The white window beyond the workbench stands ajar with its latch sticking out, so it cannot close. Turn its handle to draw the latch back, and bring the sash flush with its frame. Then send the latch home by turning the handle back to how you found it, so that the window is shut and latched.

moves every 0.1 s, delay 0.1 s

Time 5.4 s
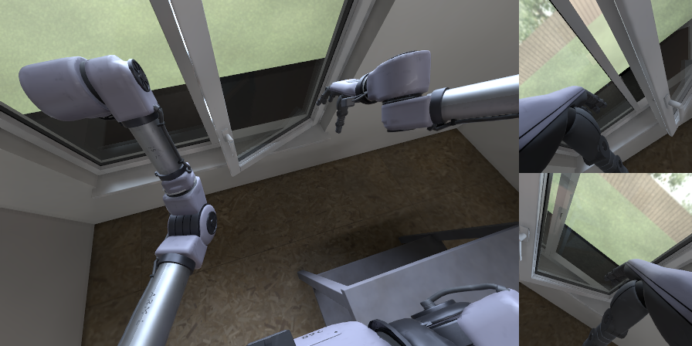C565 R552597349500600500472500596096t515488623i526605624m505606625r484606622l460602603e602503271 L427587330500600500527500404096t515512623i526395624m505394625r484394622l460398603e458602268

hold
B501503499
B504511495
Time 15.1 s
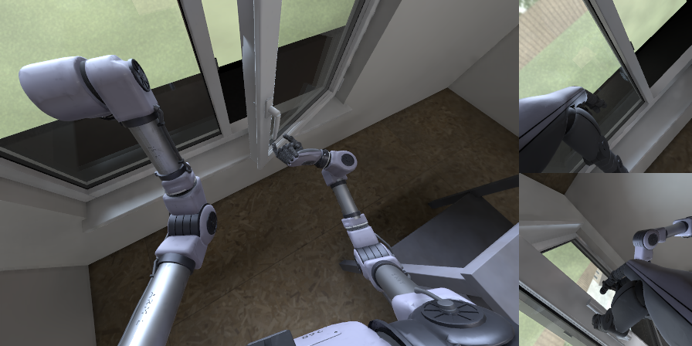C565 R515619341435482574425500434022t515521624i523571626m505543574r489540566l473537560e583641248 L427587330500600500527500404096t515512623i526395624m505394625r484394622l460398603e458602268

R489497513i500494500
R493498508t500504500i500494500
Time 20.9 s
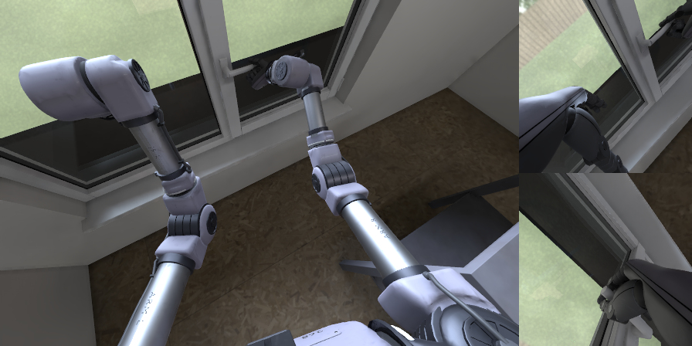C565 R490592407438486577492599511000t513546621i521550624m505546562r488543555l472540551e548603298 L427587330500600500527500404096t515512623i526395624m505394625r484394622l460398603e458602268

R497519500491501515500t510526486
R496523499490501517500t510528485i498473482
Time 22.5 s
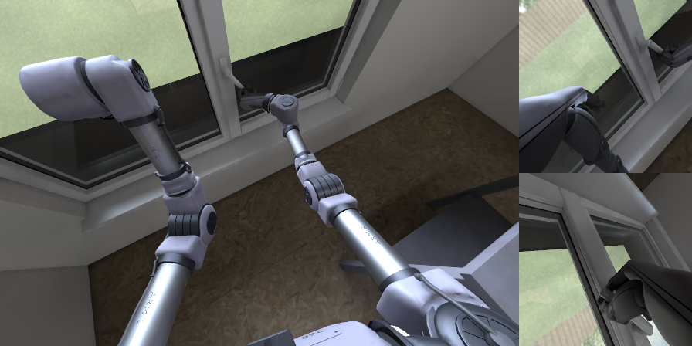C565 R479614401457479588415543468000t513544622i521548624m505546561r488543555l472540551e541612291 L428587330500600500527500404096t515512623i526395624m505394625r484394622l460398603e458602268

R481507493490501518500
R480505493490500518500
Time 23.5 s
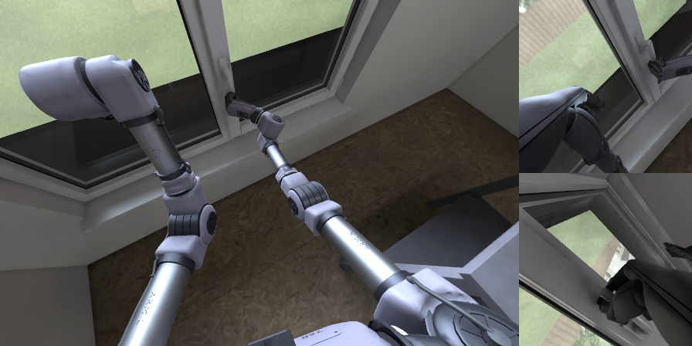C565 R469617396466483592407493464000t513544622i520548623m505546560r488543555l472540551e531614286 L428587330500600500527500404096t515512623i526395624m505394625r484394622l460398603e458602268

hold
hold
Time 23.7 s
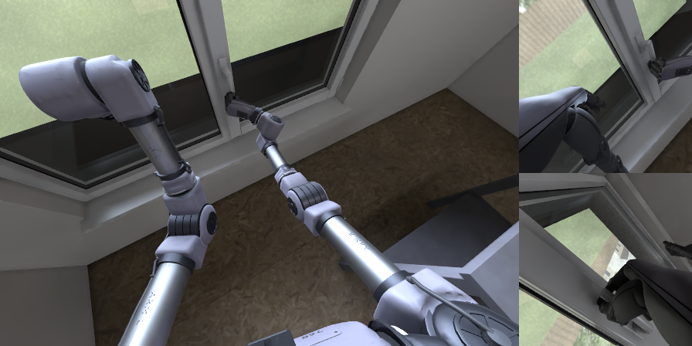C565 R468617396466484593407492464000t512543622i520546623m505546560r488543555l472540551e531614286 L428587330500600500527500404096t515512623i526395624m505394625r484394622l460398603e458602268

R494501498500500499500t506521491i499483490m500500502
R496501498501500498500t503506498i500496498m500500501
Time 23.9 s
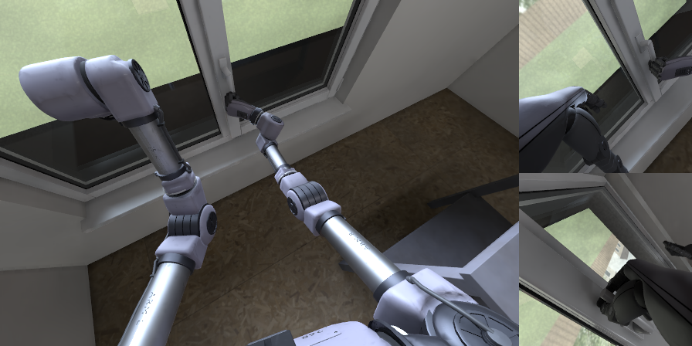C565 R468617396466484593407492464000t511543622i520544622m505546560r488543555l472540551e531614286 L428587330500600500527500404096t515512623i526395624m505394625r484394622l460398603e458602268

R498501497502500497500t501500500i500503501
R501502496502501496500t501500500
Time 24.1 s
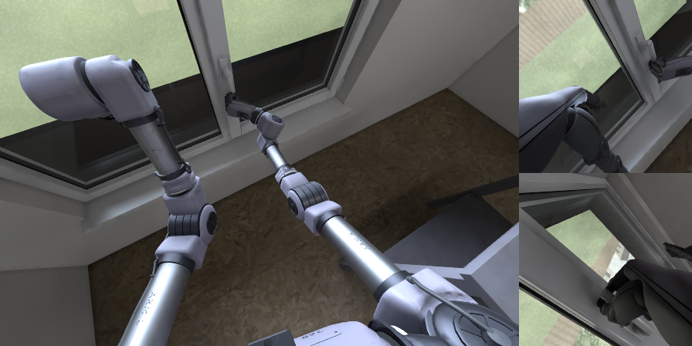C565 R469617396465483592407494464000t511541623i520545623m505546561r488543555l472540551e532614286 L428587330500600500527500404096t515512623i526395624m505394625r484394622l460398603e458602268

R503503495502501496500i500502500
R504504494501500497500t501501500
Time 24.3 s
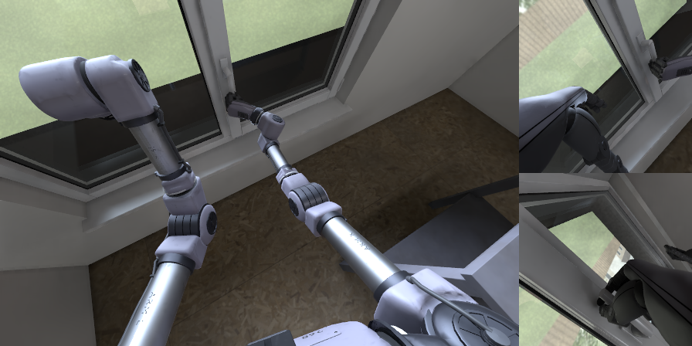C565 R469617395465482592407498464000t511539623i520548623m505546561r488543555l472540551e532615285 L427587330500600500527500404096t515512623i526395624m505394625r484394622l460398603e458602268

R504504492500500498500t501498499i500504500r500500501
R504503490t503492500i501511501m500499504r500498504l500499503
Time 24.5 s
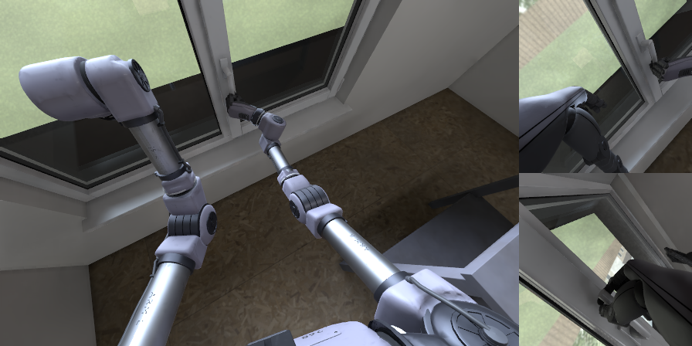C565 R470617394465482592407500464000t511539623i521549623m505546561r488543555l472540551e533616284 L427587330500600500527500404096t515512623i526395624m505394625r484394622l460398603e458602268

R506504484t504487500i502517501m500497507r500497506l500499504
R508505478t504482501i502522501m500499506r500497507l500499505
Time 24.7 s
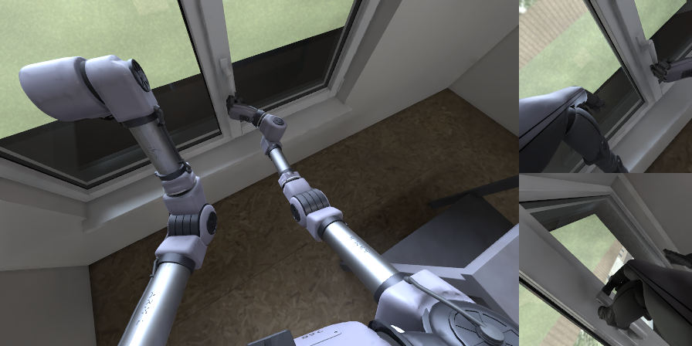C565 R471618392465483592407500464002t513534623i521556624m505545563r488542558l472540552e534619282 L427587330500600500527500404096t515512623i526395624m505394625r484394622l460398603e458602268

R511506472t503480500i502522500m500500506r500499506l500499505
R513507468t500487501i501513501m500500506r500500504l500499504
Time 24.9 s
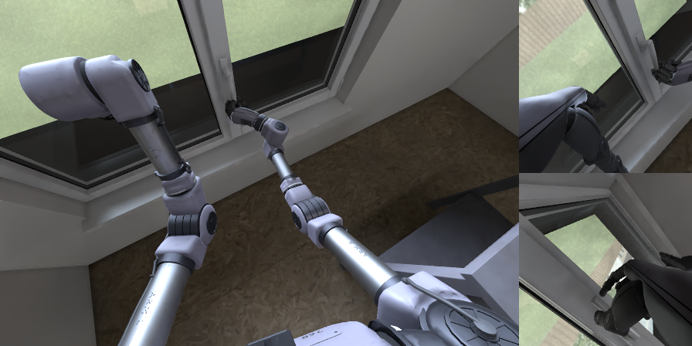C565 R472619387465483592407500465018t515523624i523570625m505544567r489540562l473539555e536624278 L427587330500600500527500404096t515512623i526395624m505394625r484394622l460398603e458602268

R514507465t499491501i500507501m500500506l500499503
R513507465t499493501i500505501r500500501l500499502
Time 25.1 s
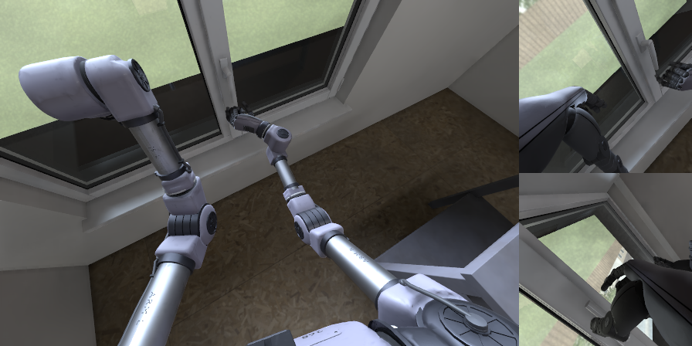C565 R475620380465483592406500465033t516514624i523579625m505544571r489540565l473538558e538630271 L427587330500600500527500404096t515512623i526395624m505394625r484394622l460398603e458602268

R511505470i501505500r500500501
R509505476
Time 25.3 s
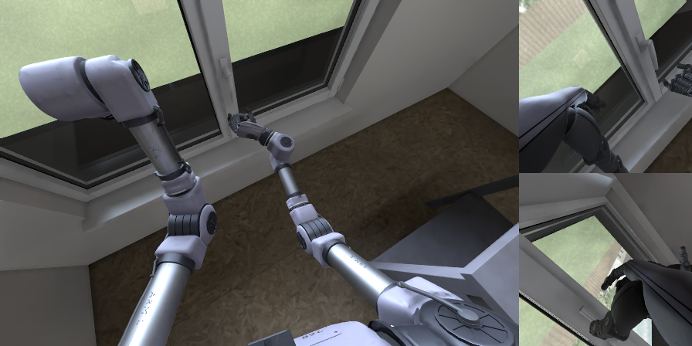C565 R478622373465483592406500465038t515510625i524582626m505544574r489540565l473538559e541635264 L427587330500600500527500404096t515512623i526395624m505394625r484394622l460398603e458602268

R507503483
R504502490
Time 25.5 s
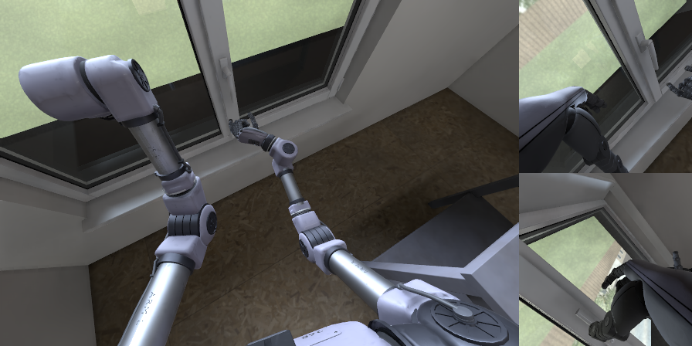C565 R480623368465483592406500465041t515508625i524584625m505544574r489540566l473537559e542638259 L427587330500600500527500404096t515512623i526395624m505394625r484394622l460398603e458602268

R502501495
hold
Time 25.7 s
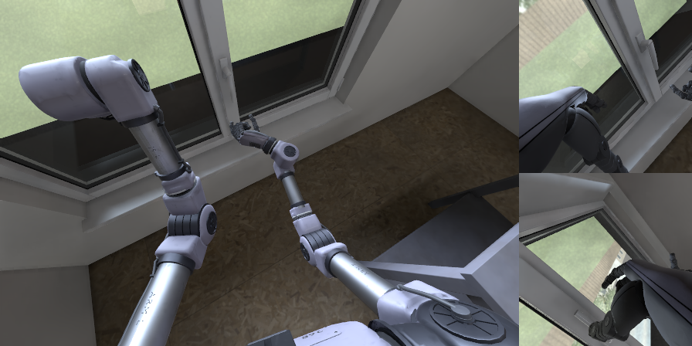C565 R481623366465483592407500464041t515508625i524584625m505544574r489540566l473537559e543640256 L427587330500600500527500404096t515512623i526395624m505394625r484394622l460398603e458602268

R500500500
hold
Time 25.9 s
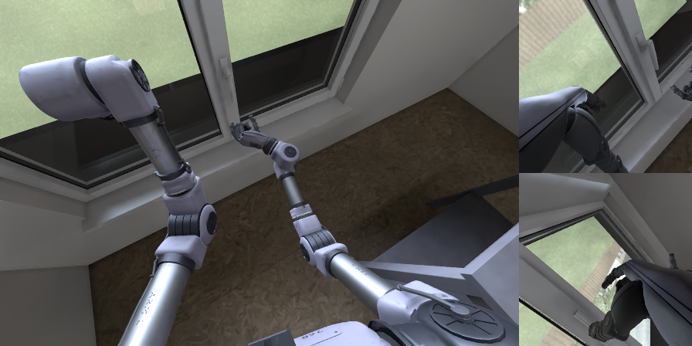C565 R481623366465483592407500464041t515508625i524584625m505544574r489540566l473537559e543640256 L427587330500600500527500404096t515512623i526395624m505394625r484394622l460398603e458602268

hold
hold
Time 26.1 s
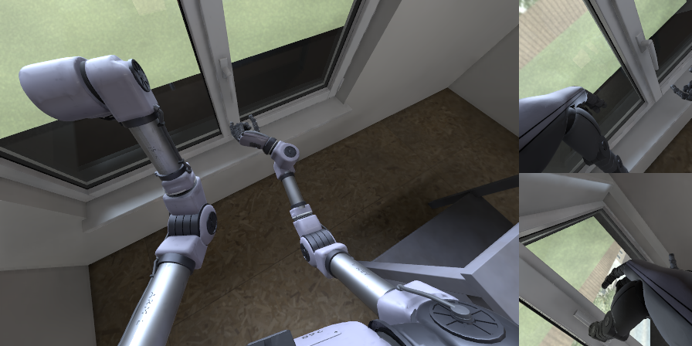C565 R481623366465483592407500464041t515508625i524584625m505544574r489540566l473537559e543640256 L427587330500600500527500404096t515512623i526395624m505394625r484394622l460398603e458602268

hold
hold
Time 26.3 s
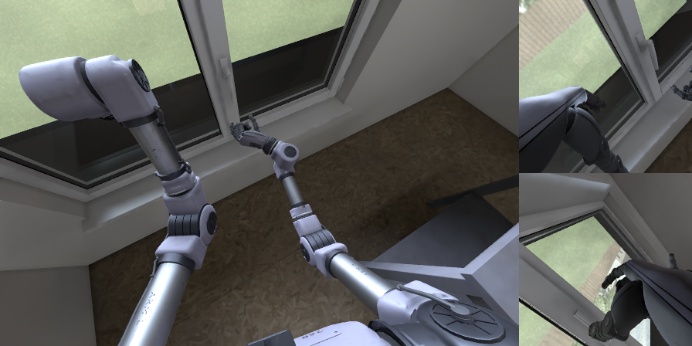C565 R481623366465483592407500464041t515508625i524584625m505544574r489540566l473537559e543640256 L427587330500600500527500404096t515512623i526395624m505394625r484394622l460398603e458602268

hold
hold
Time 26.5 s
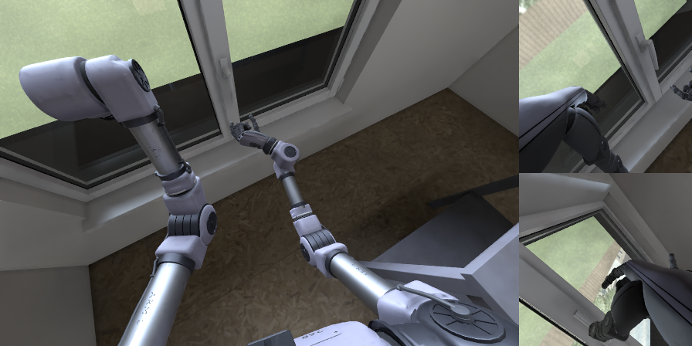C565 R481623366465483592407500464041t515508625i524584625m505544574r489540566l473537559e543640256 L427587330500600500527500404096t515512623i526395624m505394625r484394622l460398603e458602268

done
